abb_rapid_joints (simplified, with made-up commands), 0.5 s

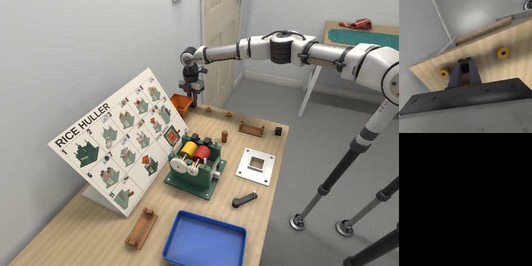R joints 58 83 -102 48 -87 77 -73, 794 -381 28, -1 1 -100, -89 46 1, 17. Torso joints 651. Base. Camera 669 437 614, 8 -71 -69, -100 -9 -2
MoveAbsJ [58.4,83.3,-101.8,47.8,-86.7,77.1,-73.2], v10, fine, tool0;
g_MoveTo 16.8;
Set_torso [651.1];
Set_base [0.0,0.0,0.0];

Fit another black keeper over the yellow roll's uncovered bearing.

MoveAbsJ [59.7,86.3,-100.8,50.7,-85.7,79.7,-72.0], v30, fine, tool0;
g_MoveTo 0.0;
Set_base [0.0,-0.2,0.0];
